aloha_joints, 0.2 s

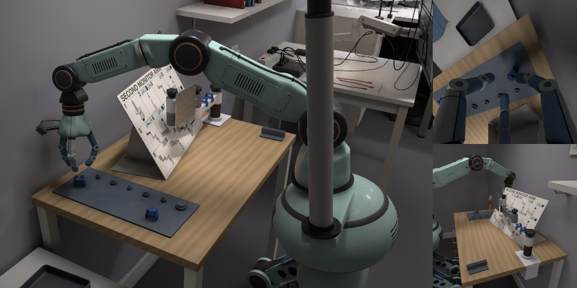R joints -17 51 52 7 70 75, 590 236 872, -9 15 -98, 49 -85 -18, 42, tips 0 -29 146, 25 15 147, -25 14 146. Torso joints 225. Base. Camera -214 1012 1529, 37 -79 -48, -89 -45 5
[-0.304, 0.894, 0.910, 0.131, 1.220, 1.305, 0.29, 0.000, -0.029, 0.146, 0.025, 0.015, 0.147, -0.025, 0.014, 0.146, 0.225, 0.000, 0.000, 0.000]

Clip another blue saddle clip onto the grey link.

[-0.309, 0.936, 0.891, 0.131, 1.193, 1.301, 0.29, 0.000, -0.029, 0.146, 0.024, 0.015, 0.146, -0.025, 0.014, 0.146, 0.225, 0.000, 0.000, 0.000]
